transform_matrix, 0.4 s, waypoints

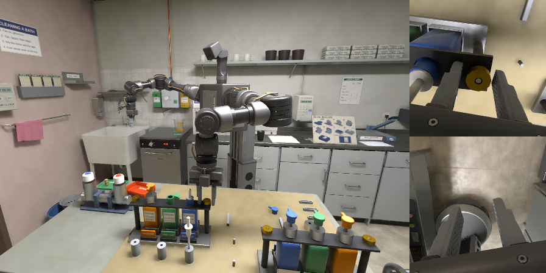R 578 -469 253, 0 1 -100, -25 -97 -1, 38. L 386 577 156, 0 0 -100, -84 54 0, 37. Base. Camera 623 1160 553, -36 -90 -25, -93 37 0
right matrix: 0.968 -0.253 -0.001 0.578 -0.253 -0.968 0.007 -0.469 -0.003 -0.006 -1.000 0.253; gripper: 0.038
left matrix: -0.541 -0.841 0.001 0.386 -0.841 0.541 0.000 0.577 0.000 -0.001 -1.000 0.156; gripper: 0.037
base: 0.000 0.000 0.000

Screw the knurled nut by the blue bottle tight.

right matrix: 0.967 -0.253 0.000 0.578 -0.253 -0.967 0.006 -0.469 -0.001 -0.006 -1.000 0.253
left matrix: -0.546 -0.837 0.000 0.385 -0.837 0.546 0.000 0.577 0.000 0.000 -1.000 0.156; gripper: 0.000
